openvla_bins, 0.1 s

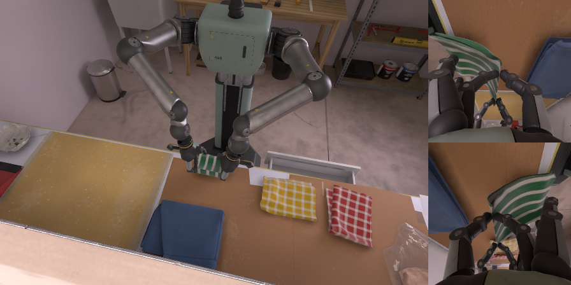R -81 102 1175, 20 64 74, 22 -77 60, 1, tips 0 -23 144, 23 84 143, 0 -4 144, -23 77 145. L 38 135 1148, -22 57 80, -22 77 -60, 0, tips 0 9 143, 23 -78 145, 0 -9 143, -23 -78 145. Base. Camera 1979, 1 -61 -79

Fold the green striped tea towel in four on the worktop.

126 138 130 130 127 129 0 128 128 128 128 128 128 128 128 128 128 128 128 127 138 130 131 129 128 0 128 128 128 128 128 128 128 128 128 128 128 128 128 128 128
